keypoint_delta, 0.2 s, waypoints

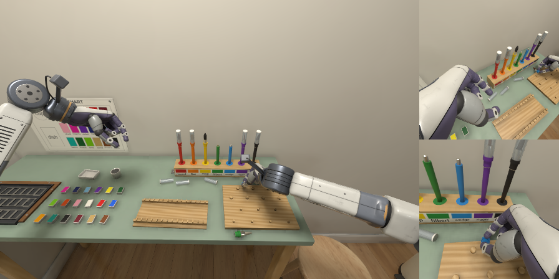R 139 517 488, -41 88 22, 42 -3 91, 1, tips 15 35 124, 16 57 125, 7 44 67, -10 42 60, -22 41 54. L -274 296 449, 56 78 -26, -32 -8 -94, 13, tips 15 -27 124, 15 -66 126, 6 -43 74, -10 -40 66, -21 -39 60. Base. Camera 558, 0 55 84, 100 0 0

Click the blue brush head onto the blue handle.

R510500506497500487488500480t499503499i500496499m500500499r500500499l500500500 L500500500498500496501501504t500501500i500500500m500500500r500500500l500500500 B500500500
